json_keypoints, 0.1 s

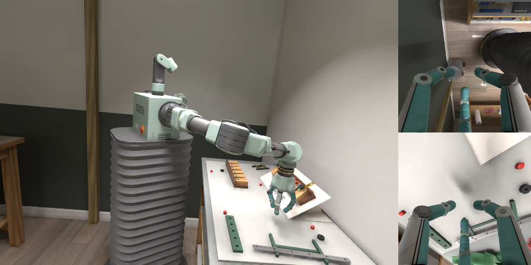R 336 -603 90, 0 1 -100, -4 -100 -1, 40, tips 0 -28 146, 24 14 147, -24 14 147. L 354 384 198, 0 0 -100, 0 -100 0, 44, tips 0 30 147, 25 -15 146, -26 -15 147. Base. Camera -385 -1098 547, 52 83 -21, 86 -51 9
{"right": {"points": [335.3, -603.4, 210.1, 337.1, -572.9, 90.3, 334.7, -632.5, 89.9], "thumb": [0.0, -27.9, 146.5], "index": [23.9, 14.0, 147.1], "middle": [-24.2, 13.9, 146.7]}, "left": {"points": [354.0, 383.8, 318.1, 353.8, 352.1, 198.1, 353.8, 415.7, 198.1], "thumb": [0.0, 30.0, 146.7], "index": [25.4, -15.1, 146.1], "middle": [-25.9, -14.9, 146.5]}, "base": [0.0, 0.0, 0.000]}

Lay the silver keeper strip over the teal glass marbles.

{"right": {"points": [305.0, -677.5, 209.6, 300.0, -648.2, 89.5, 311.0, -707.1, 89.6], "thumb": [0.0, -27.6, 146.4], "index": [23.9, 14.2, 147.1], "middle": [-23.7, 14.4, 146.7]}, "left": {"points": [353.9, 384.0, 318.1, 353.8, 352.1, 198.0, 353.8, 416.0, 198.1], "thumb": [0.0, 29.8, 146.0], "index": [25.7, -15.3, 146.1], "middle": [-26.1, -14.8, 146.4]}, "base": [0.0, -0.1, -0.001]}
